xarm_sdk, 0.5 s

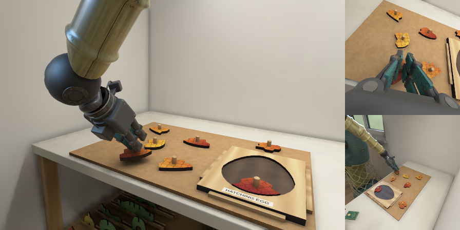R 704 42 68, 73 1 -68, 1 -100 -1, 10. Camera 287 -280 256, 86 45 -23, 47 -88 3
arm.set_servo_cartesian([704.0, 41.6, 68.3, -179.5, -47.0, 0.3])
arm.set_gripper_position(78)

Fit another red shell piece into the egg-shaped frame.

arm.set_servo_cartesian([720.3, -56.9, 112.4, -179.5, -47.0, 5.7])
arm.set_gripper_position(0)
